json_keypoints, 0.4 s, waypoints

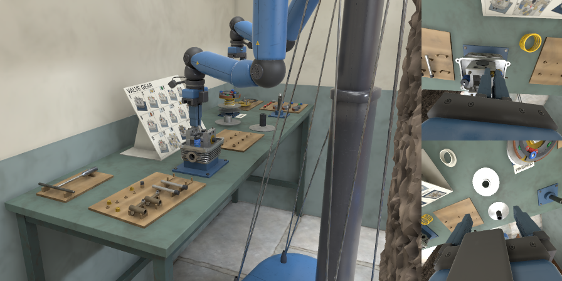R 562 -393 265, 0 0 -100, 0 -100 0, 94. L 375 158 156, 0 0 -100, 8 -100 0, 10. Base. Camera -435 1143 484, 57 -76 -30, -80 -60 0
{"right": {"points": [562.1, -393.5, 384.7, 562.1, -336.5, 264.7, 562.1, -450.5, 264.7]}, "left": {"points": [375.3, 157.7, 275.7, 376.6, 143.0, 155.7, 374.3, 172.7, 155.7]}, "base": [0.0, 0.0, 0.000]}

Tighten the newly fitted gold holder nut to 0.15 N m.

{"right": {"points": [562.3, -393.5, 384.6, 562.3, -336.5, 264.6, 562.3, -450.5, 264.6]}, "left": {"points": [375.5, 157.8, 274.4, 377.2, 135.5, 154.4, 374.1, 180.2, 154.5]}, "base": [0.1, -0.1, 0.000]}
